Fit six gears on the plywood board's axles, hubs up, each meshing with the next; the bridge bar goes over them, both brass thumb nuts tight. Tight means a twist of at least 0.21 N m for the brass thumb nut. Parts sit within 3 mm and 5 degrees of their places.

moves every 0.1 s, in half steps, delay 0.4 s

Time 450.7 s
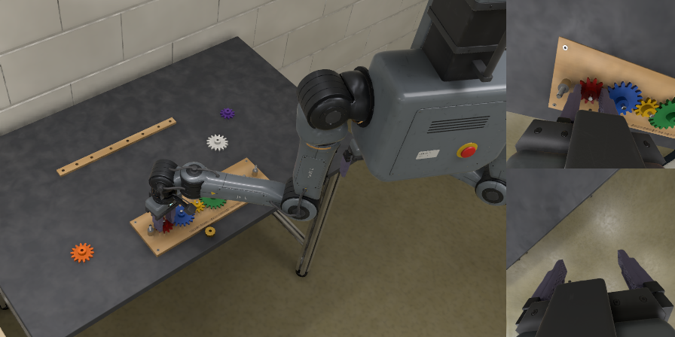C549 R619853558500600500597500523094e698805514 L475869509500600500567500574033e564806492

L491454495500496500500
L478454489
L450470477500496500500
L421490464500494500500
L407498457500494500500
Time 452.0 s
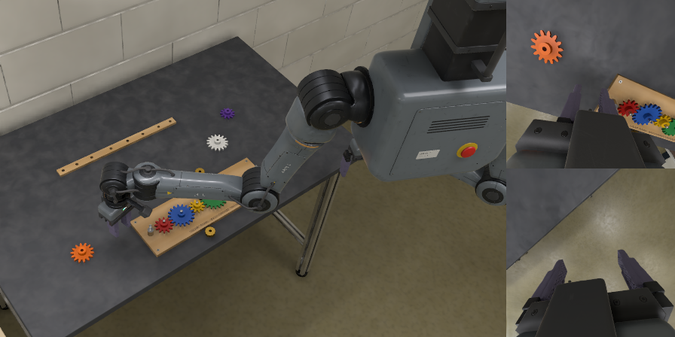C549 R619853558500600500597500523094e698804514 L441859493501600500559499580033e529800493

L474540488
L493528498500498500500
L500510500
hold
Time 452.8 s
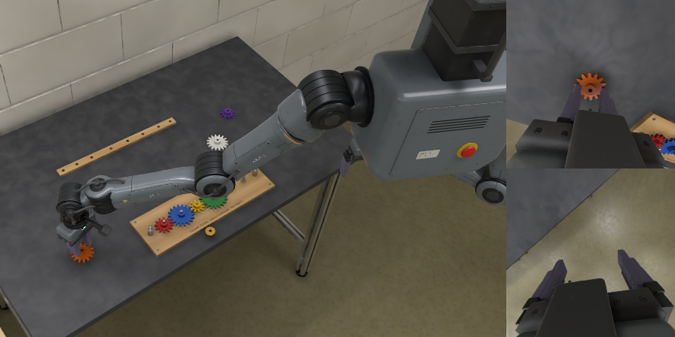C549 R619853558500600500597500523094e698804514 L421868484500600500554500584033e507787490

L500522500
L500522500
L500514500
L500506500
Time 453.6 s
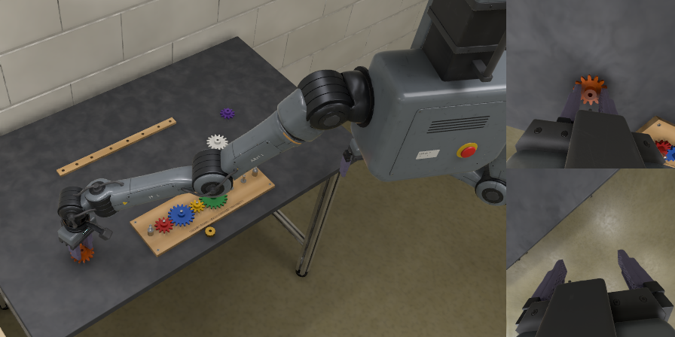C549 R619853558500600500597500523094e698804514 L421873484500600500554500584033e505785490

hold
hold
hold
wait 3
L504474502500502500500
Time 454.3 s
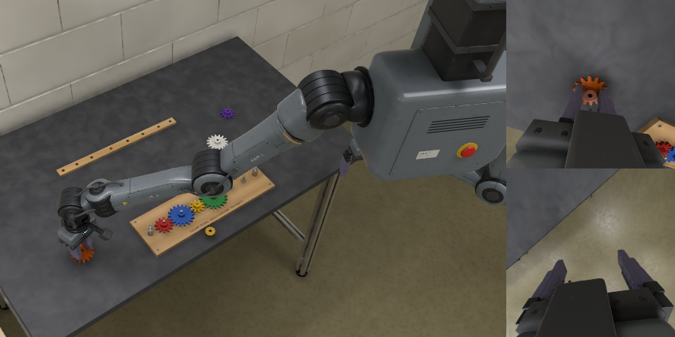C549 R619853558500600500597500523094e698805514 L421873484500600500554500584021e505785490

L511446507500504500500
L533436522500506500500
L556438537500508500500
L576458548500508500500
L586478554500508497500
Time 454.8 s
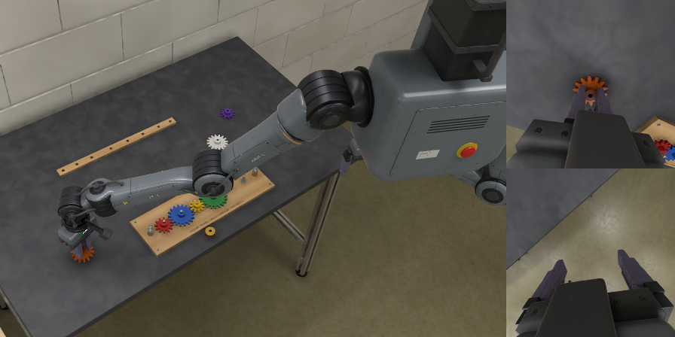C549 R619853558500600500597500523094e698805514 L422869484500600500555500583020e510789490

L590492558500508497500
L590500558500508497500
L591502557502508499500
L590502558500508500500
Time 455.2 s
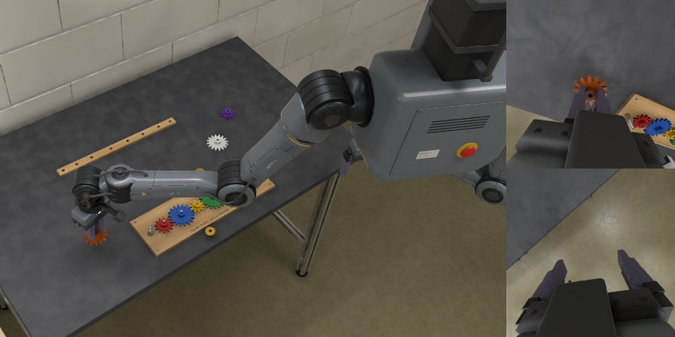C549 R619853558500600500597500523094e698805515 L435857492499600500560501580020e528800493

L590502558499506498500
L590500558502506499500
L588500557502508499500
L588502557502508499500
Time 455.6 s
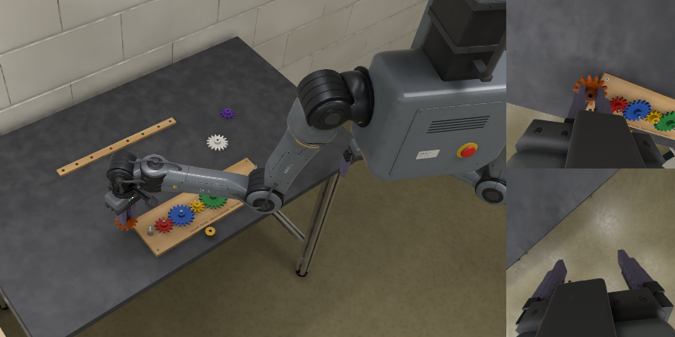C549 R619853558500600500597500523094e698805515 L455856505499600500564500576020e547805494

L588502557500508500500
L588500557500508500500
L588500557500508497500
L588500557500508497500
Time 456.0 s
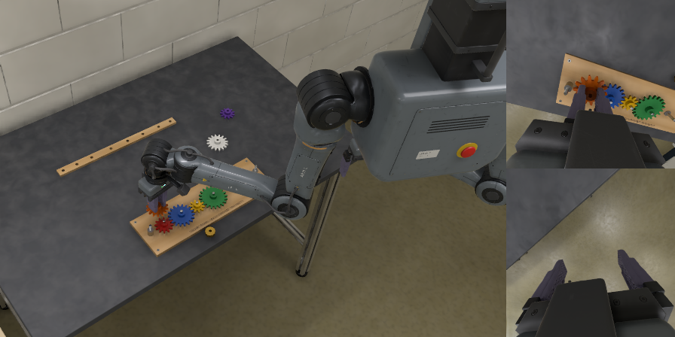C549 R619853558500600500597500523094e698805514 L475857518500600500569500573020e563806491

L588500557502506499500
L588502557502506499500e512492459
L587504558500508500500e498494460
L581506555500508500500e492496468
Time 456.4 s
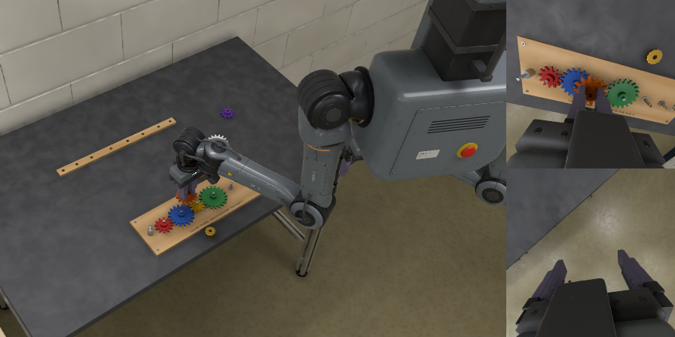C549 R619853558500600500597500523094e698805514 L495857531500600500573500569020e573805483

L564514540502506499500
L541518528502504499500
L520518515
L504514505
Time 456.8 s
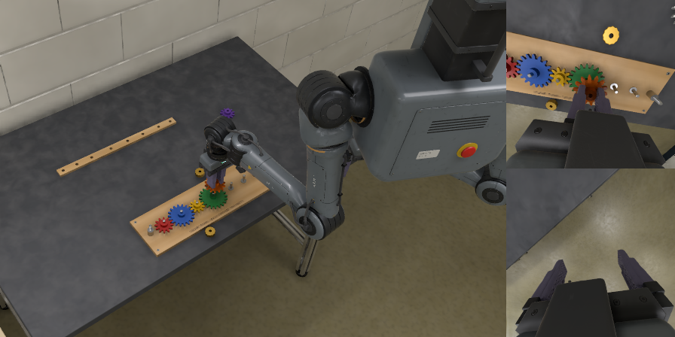C549 R619853558500600500597500523094e698805514 L514857543499600499576501564020e573804474

L500508500
hold
hold
hold
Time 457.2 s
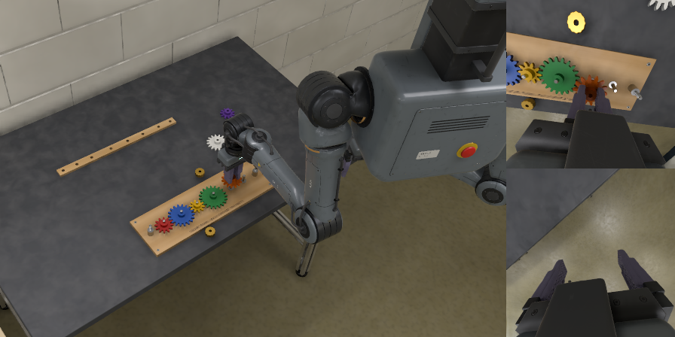C549 R619853558500600500597500523094e698805514 L522861549500600500578500563020e573804474

L499506498
L499514498
L500524500
L498530501
L500528500
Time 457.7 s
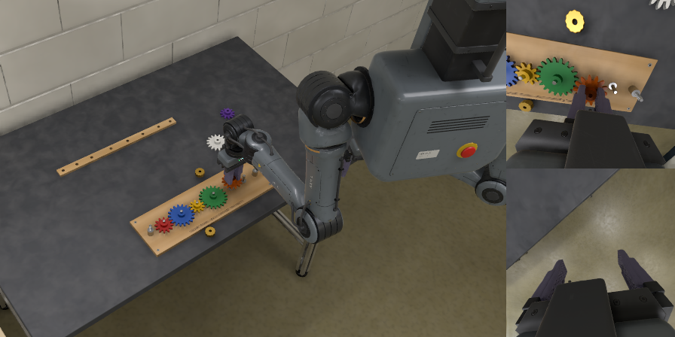C549 R619853558500600500597500523094e698805514 L522862549500600500578500563020e573804474

L500522500
L499512498
hold
L500500500
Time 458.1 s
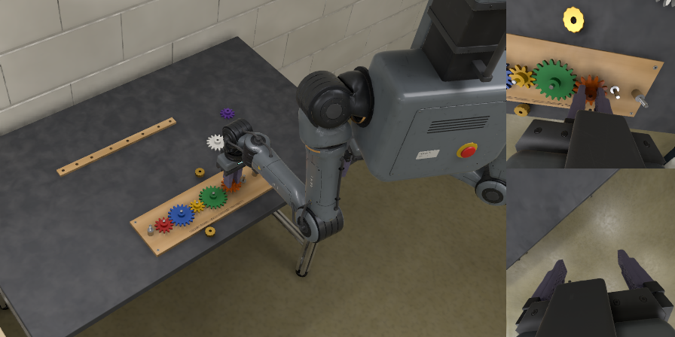C549 R619853558500600500597500523094e698805514 L522867549501600500578499563020e574804475

hold
L500500500500500500515
L500500500500500500514
hold
hold
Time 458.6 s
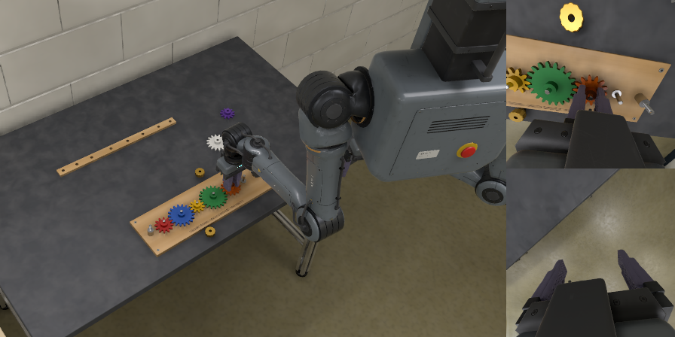C549 R619853558500600500597500523094e698805514 L522869548500600500578500563020e574804475

hold
hold
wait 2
L500474500
L500452500
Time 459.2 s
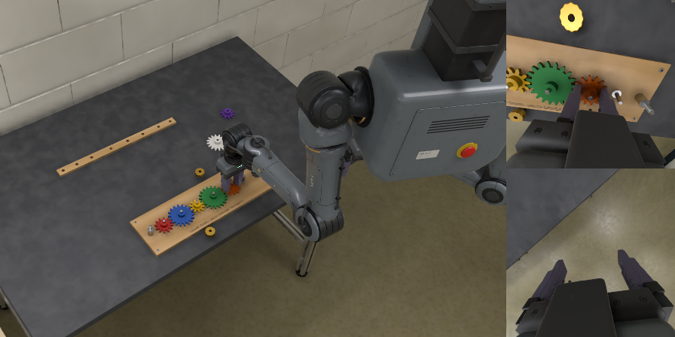C549 R619853558500600500597500523094e698805514 L522869548500600500578500563034e574804475

L499464498
hold
hold
hold
B501500499
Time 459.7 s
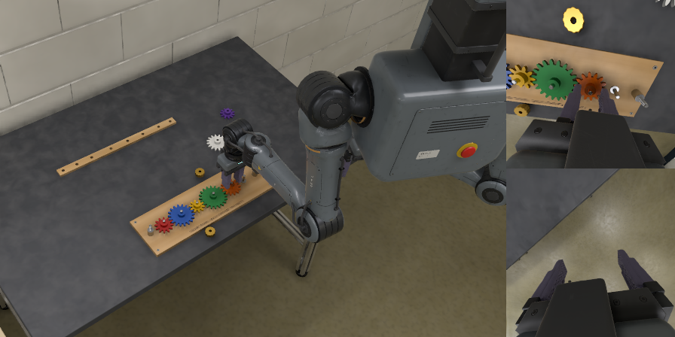C549 R619853558500600500597500523094e698805514 L522863549500600500578500563034e573804474

B505505489
B513513472
L495498504 B520519458
B522521454
B519518462
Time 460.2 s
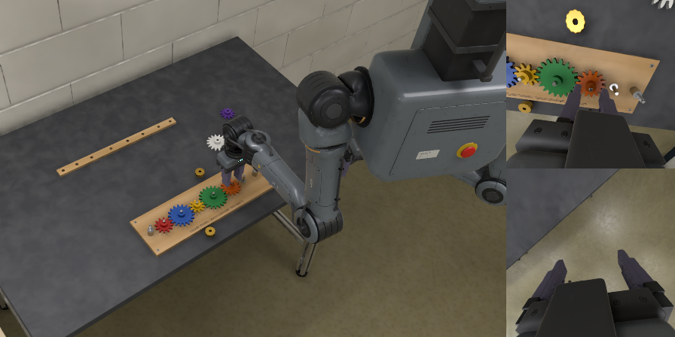C549 R619853558500600500597500523094e697805514 L522863549500600500578500562034e572804475

B510510478
hold
hold
hold
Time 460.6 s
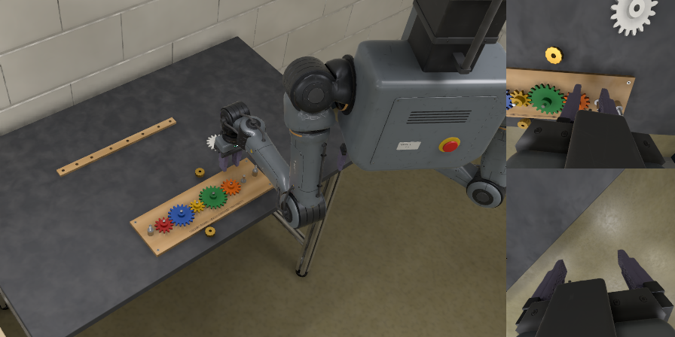C549 R616853566500600500599500511094e689805512 L519862568500600500585500552034e559804489

hold
hold
hold
L499502527
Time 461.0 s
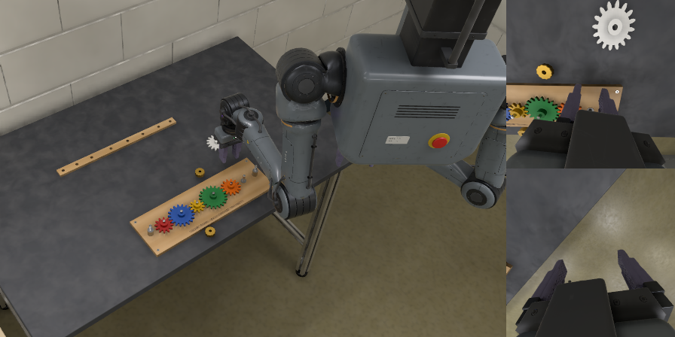C549 R617853566500600500600500508094e688805511 L520863571500600500587500550034e559804490

L497504559
L497504588
L498504601
L496506608
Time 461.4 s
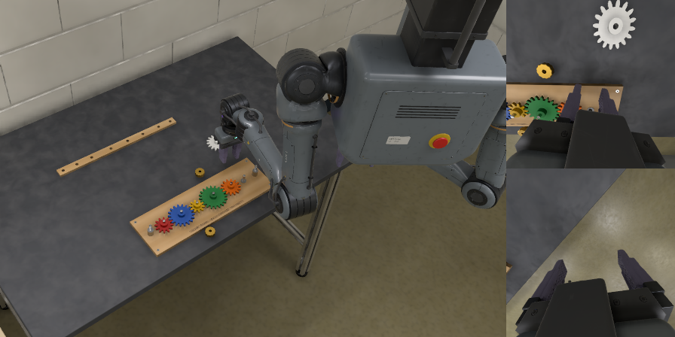C549 R617853566500600500600500509094e688805511 L520863572500600500586500550034e558804491

L496506608
L496504608
L497506606
L496508608
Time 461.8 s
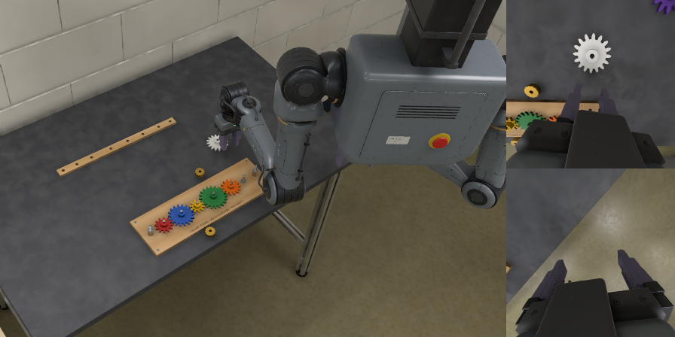C549 R617853566500600500600500508094e688805511 L519864591500600500586500550034e549806510

L497508603
L498510582
L499514555
L500510526
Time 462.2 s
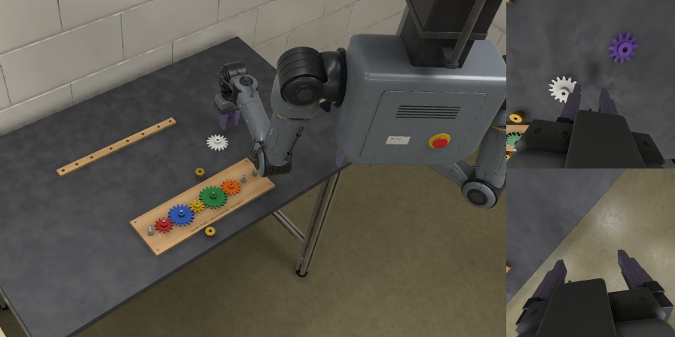C549 R617853566500600500600500508094e688805511 L518866616500600500586500550034e544803533

hold
hold
hold
L500502500
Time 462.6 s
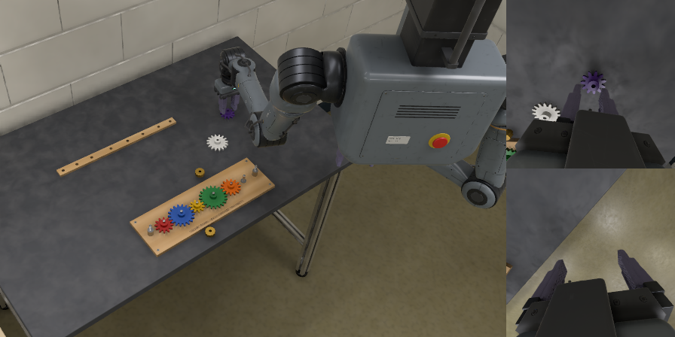C549 R617853567500600500600500508094e688805511 L517868632500600500586500550034e542798546

L500508500
L501518502
L500522503
L500518503
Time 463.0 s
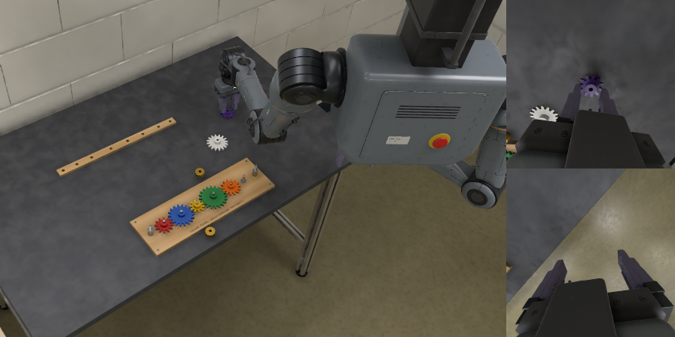C549 R617853566500600500600500508094e688805511 L517868632500600500586500550034e542798546

L498512501
hold
hold
L500500500500500500466
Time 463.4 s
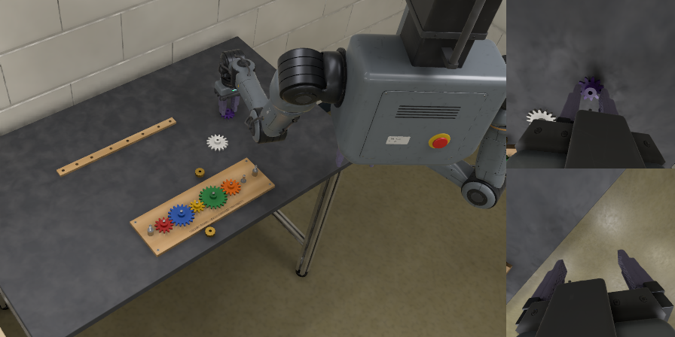C549 R617853566500600500600500508094e688805511 L517872632500600500587500550034e542797548

hold
hold
hold
hold
hold
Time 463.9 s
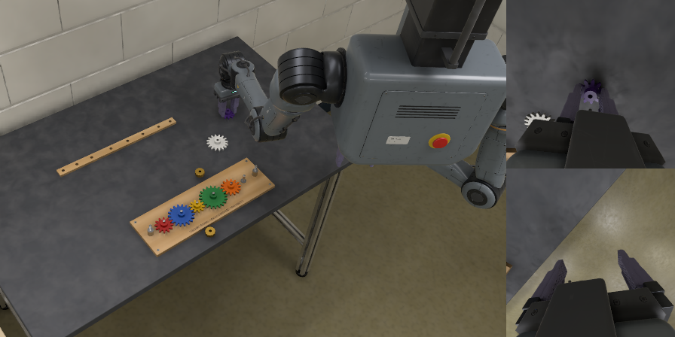C549 R617853566500600500600500508094e688805511 L517873632500600500587500550034e542797548

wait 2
L501472494500498500500
L504446483500494500500
L510438455500490500500
L514444426500488500500
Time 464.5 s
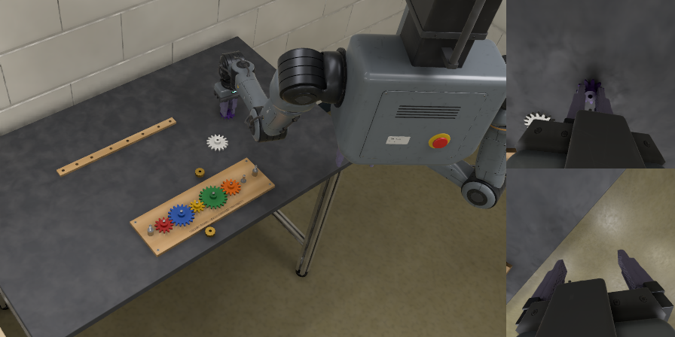C549 R617853566500600500600500508094e688805511 L517873632500600500587500550021e542797548

L519464404499488498500
L520484395497488500500
L521496394497488500500
L522500391499486498500
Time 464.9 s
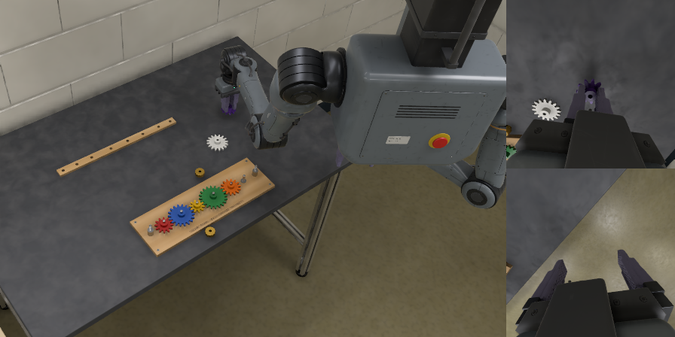C549 R617853567500600500600500508094e688805511 L519862626500600501584500555021e544802535

L522502391499486498500
L520502393498488501500
L520502393498488501500
L520502393500488500500
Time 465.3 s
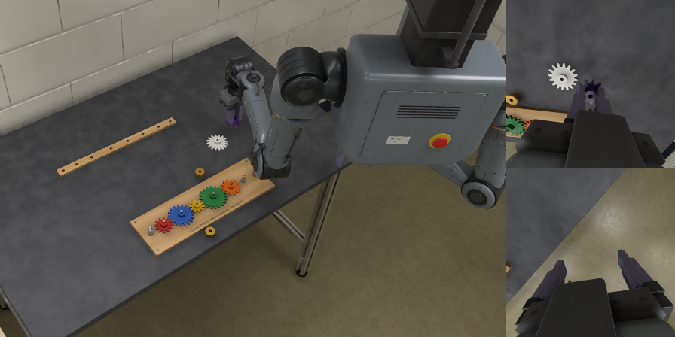C549 R617853566500600500600500508094e688805511 L523858603500600501578500563021e547806512

L521502394499488498500
L520504398499488498500
L513508419500490500500
L511514444500492500500
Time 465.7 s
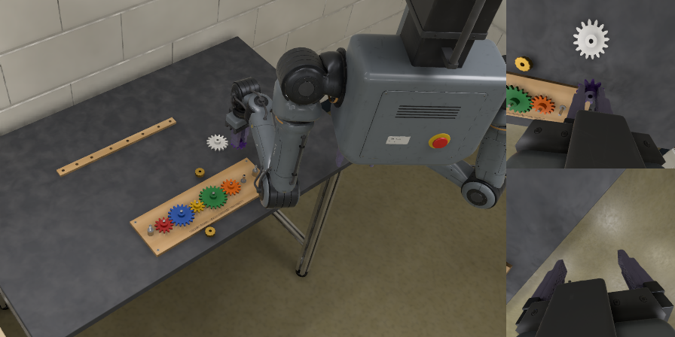C549 R617853566500600500600500508094e688805511 L528858579500600500571500570021e552804489

L507514474
L502512493
L500508500
hold
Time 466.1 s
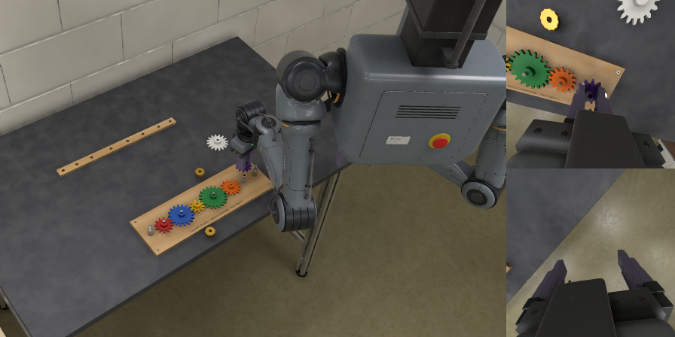C549 R617853566500600500600500508094e688805511 L531860559500600500565499576021e560797473

hold
hold
L498506501
L498514501
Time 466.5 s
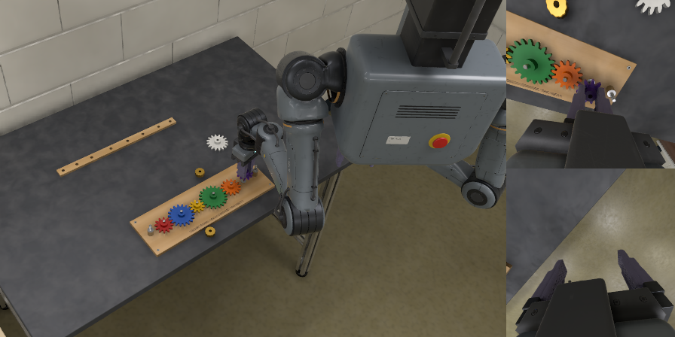C549 R617853566500600500600500508094e688805511 L532862556500600500564500576021e561797472

L498522501
L500530500
L500530500
L500522500
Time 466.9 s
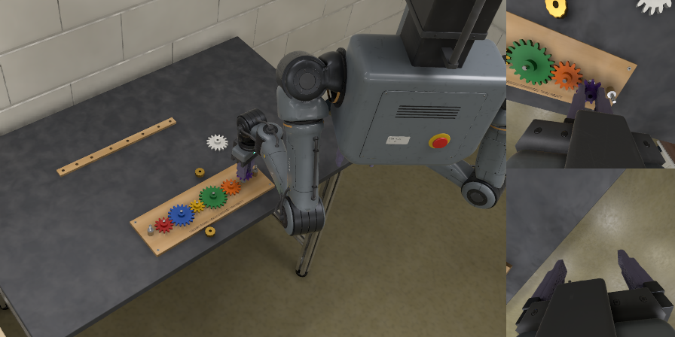C549 R617853566500600500600500508094e688805511 L532863557500600500564500576021e562797473

L500512500
hold
hold
L500500500500500500514
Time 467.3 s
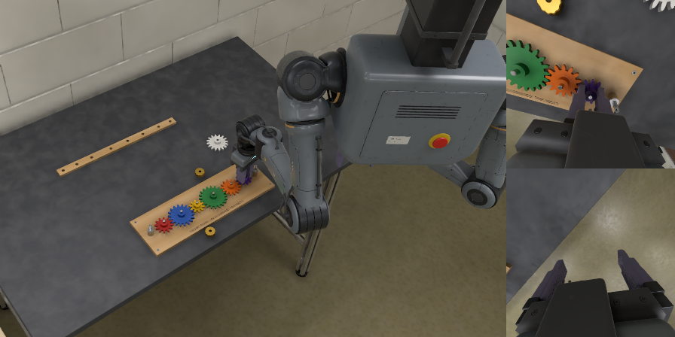C549 R617853566500600500600500508094e688805511 L532869557501600500564499576021e565798475

L500500500500500500513
hold
hold
hold
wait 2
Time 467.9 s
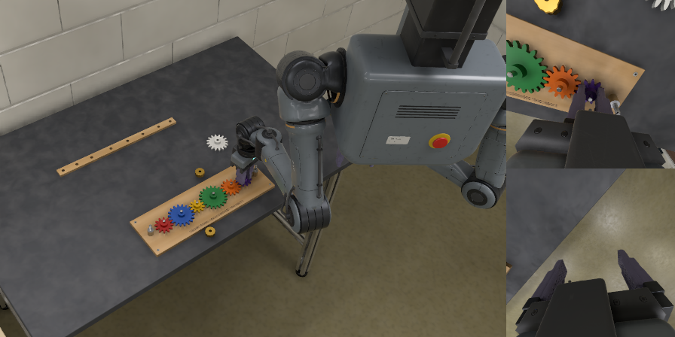C549 R617853566500600500600500508094e688805511 L532870557500600500564500576021e565798475

hold
L487478503500512500506
L471460509500528500500
L437472518500538500500
L410492526500546500500
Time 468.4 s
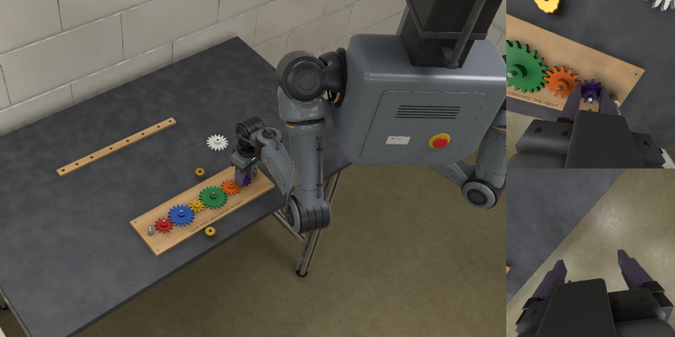C549 R617853566500600500600500508094e688805511 L532870557500600500565500576034e565798475

L399500532500550500500
L396500531498550501500
L395498530500550503500
L394498528501550502500
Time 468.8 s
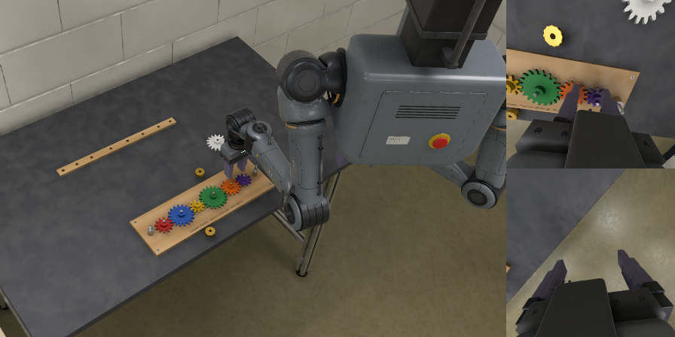C549 R617853566500600500600500508094e688805511 L519864560500600500583499556040e566801484

L395500530500548500500
L396500531500548500500
L395498530501550502500
L396498529500550503500
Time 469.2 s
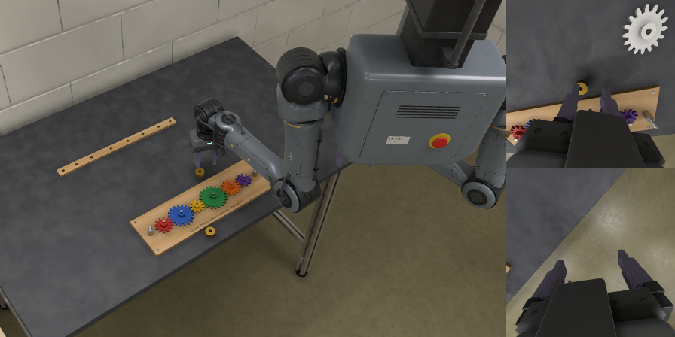C549 R617853566500600500600500509094e688805511 L496864567500600500598500520040e559806502

L396500529500550503500
L395500530500550500500
L395498530500548500500
L395498530501548502500
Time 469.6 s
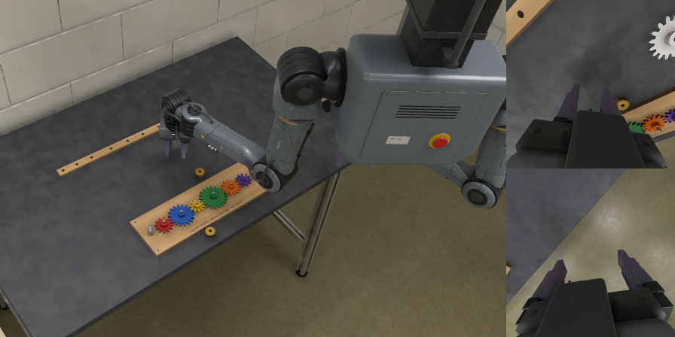C549 R617853566500600500600500508094e688805511 L472864574500600500598500481040e542806517

L398506530501550502500
L403512531501548502500
L427522521501538502500
L456530510501526502500
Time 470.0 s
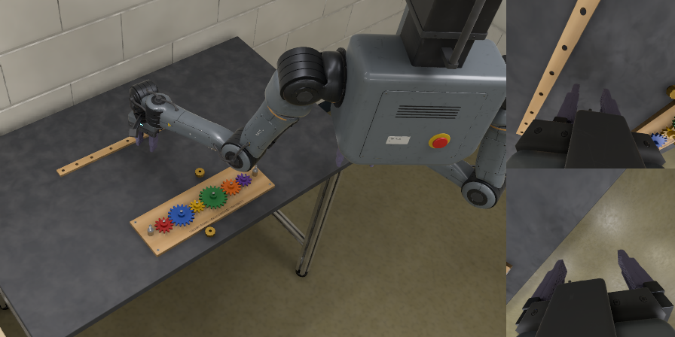C549 R617853566500600500600500508094e688805511 L449864581501600500584499446040e520799528

L484524503500514500500
L496508501
hold
hold
